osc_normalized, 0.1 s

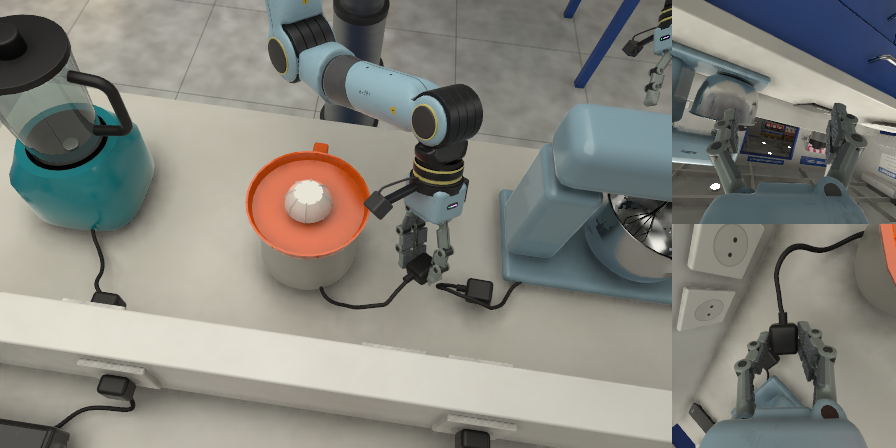R 554 -333 91, 37 -25 -90, -92 4 -39, 35. L 592 257 98, 68 -48 -55, 43 87 -23, 104. Camera 705 -648 739, -38 34 -86, 61 79 5

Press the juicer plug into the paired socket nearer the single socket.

[0.013, 0.008, 0.021, 0.026, -0.064, -0.089, 0.62, 0.000, 0.000, 0.000, 0.000, 0.000, 0.000, -1.00]
